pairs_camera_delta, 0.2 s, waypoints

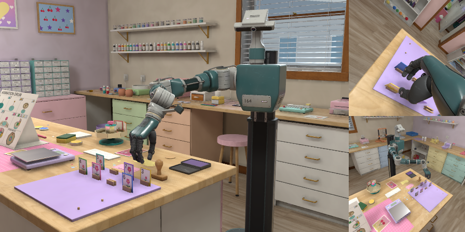R -102 146 1256, 1 99 16, -69 13 -72, 26, tips 15 27 124, 24 68 126, 7 68 125, -10 41 66, -21 39 59. Base. Camera 459, 0 -99 -16

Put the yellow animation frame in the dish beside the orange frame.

position x=-1 y=+18 z=+4 rotation rx=-0.3 ry=+0.0 rz=+0.2 grip=+1 thumb thumb_x=+0 thumb_y=+0 thumb_z=+0 ring ring_x=+0 ring_y=+0 ring_z=+0 little little_x=+0 little_y=+0 little_z=+0 | base forward=+0 left=+0 turn_left=+0.0
